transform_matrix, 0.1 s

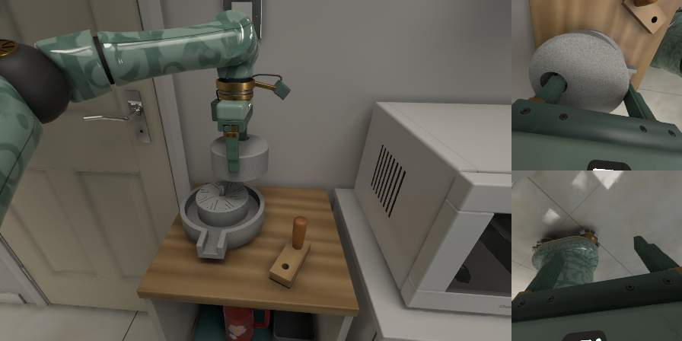R 423 -288 605, -23 0 -97, 0 -100 0, 110. L 588 323 995, -2 -1 -100, -91 -42 2, 81. Base. Head 32 30. Camera 222 49 1230, 73 46 -51, 53 -85 0
right matrix: 0.974 0.000 -0.226 0.423 0.001 -1.000 0.004 -0.288 -0.226 -0.004 -0.974 0.605; gripper: 0.110
left matrix: 0.420 -0.907 -0.017 0.588 -0.907 -0.420 -0.008 0.323 0.000 0.019 -1.000 0.995; gripper: 0.081
base: 0.000 0.000 0.000
head: 0.563 0.532

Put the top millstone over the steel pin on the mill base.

right matrix: 0.974 0.001 -0.225 0.422 0.002 -1.000 0.004 -0.288 -0.225 -0.004 -0.974 0.606
left matrix: 0.444 -0.896 -0.002 0.566 -0.896 -0.444 0.003 0.350 -0.004 0.001 -1.000 0.986; gripper: 0.071
